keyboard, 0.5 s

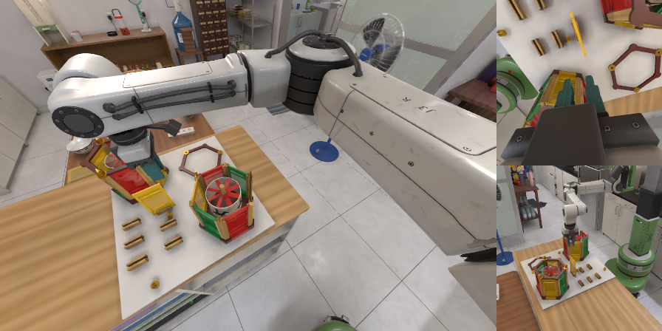R -239 350 260, 0 100 0, -36 0 93, 22. Base. Camera 1404, 0 78 62, 100 0 0

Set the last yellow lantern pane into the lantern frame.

> a53 f30 s11 q8
